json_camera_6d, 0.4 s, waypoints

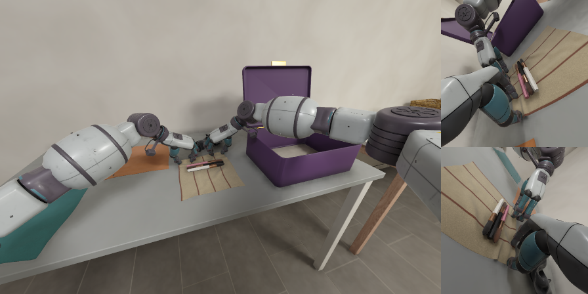R -15 23 795, -13 67 73, -98 3 -20, 34, tips 21 31 153, 30 85 155, 6 86 154. L -161 57 729, -6 66 75, -92 25 -30, 34, tips 21 -30 154, 30 -85 154, 6 -85 154. Base. Head -16 28. Camera 1213, 0 -89 -47
{"right": {"position": [-0.015, 0.023, 0.795], "rotation": [0.153, 0.739, -0.656, -0.980, 0.030, -0.196], "gripper": 0.034, "thumb": [0.021, 0.031, 0.153], "index": [0.030, 0.085, 0.155], "middle": [0.006, 0.086, 0.154]}, "left": {"position": [-0.161, 0.057, 0.729], "rotation": [0.388, 0.706, -0.593, -0.920, 0.251, -0.302], "gripper": 0.034, "thumb": [0.021, -0.030, 0.154], "index": [0.030, -0.085, 0.154], "middle": [0.006, -0.085, 0.154]}, "base": [0.000, 0.000, 0.000], "head": [-0.281, 0.485]}

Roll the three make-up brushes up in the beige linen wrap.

{"right": {"position": [-0.015, 0.026, 0.797], "rotation": [0.160, 0.738, -0.656, -0.979, 0.035, -0.200], "gripper": 0.030, "thumb": [0.022, 0.034, 0.153], "index": [0.030, 0.082, 0.154], "middle": [0.006, 0.084, 0.154]}, "left": {"position": [-0.161, 0.060, 0.732], "rotation": [0.388, 0.705, -0.594, -0.920, 0.252, -0.301], "gripper": 0.030, "thumb": [0.022, -0.034, 0.153], "index": [0.030, -0.082, 0.154], "middle": [0.006, -0.085, 0.155]}, "base": [0.000, 0.000, 0.000], "head": [-0.281, 0.485]}
